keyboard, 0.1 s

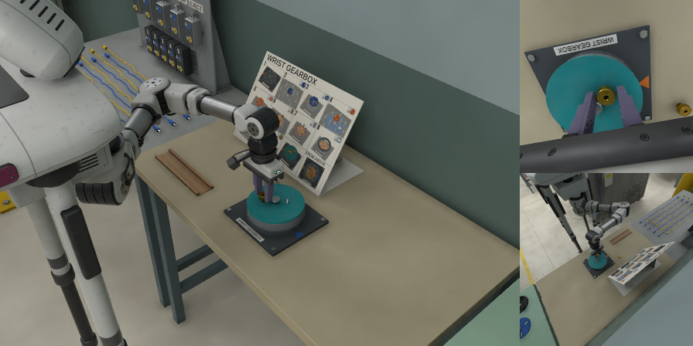R -5 912 1078, 0 100 0, -65 0 76, 31. Base. Camera 998, -1 62 79, 100 2 0

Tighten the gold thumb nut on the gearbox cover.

> a1 r1 q12
